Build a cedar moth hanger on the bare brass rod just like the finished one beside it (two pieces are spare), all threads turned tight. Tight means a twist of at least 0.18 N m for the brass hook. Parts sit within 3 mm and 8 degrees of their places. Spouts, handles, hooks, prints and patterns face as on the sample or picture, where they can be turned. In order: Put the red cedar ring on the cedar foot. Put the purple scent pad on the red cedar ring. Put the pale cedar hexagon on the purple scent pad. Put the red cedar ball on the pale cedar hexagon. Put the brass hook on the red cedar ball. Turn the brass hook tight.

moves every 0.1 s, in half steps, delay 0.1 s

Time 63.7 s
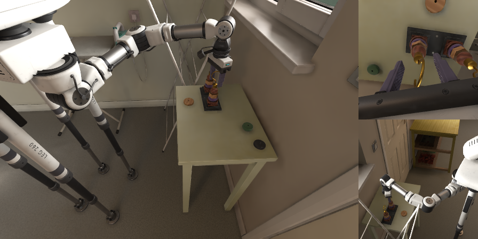C546 R543609414500600500452500588058e457568438

R500500500500384500500
R500500500500386500500
R500500500500386500500
R500500500500386500500
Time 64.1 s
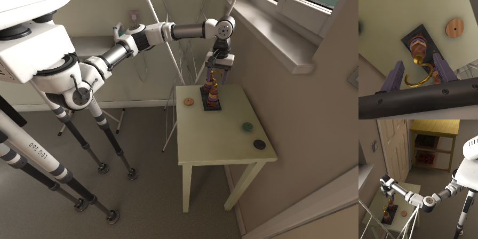C546 R543609414500600500403500525058e457566438

R500500500500386500500
R500498500500386500500
R500500500500384500500
R500500500500384500500
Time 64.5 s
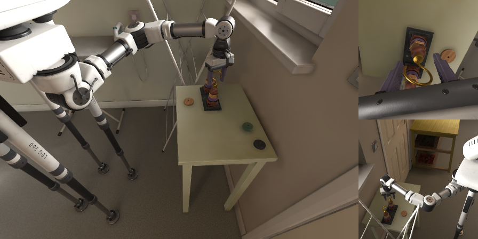C546 R543609414500600499415500447058e456564438

R500500500500386500500
R500500500500386500500
R500500500500386500500
R500500500500386500500e499492498
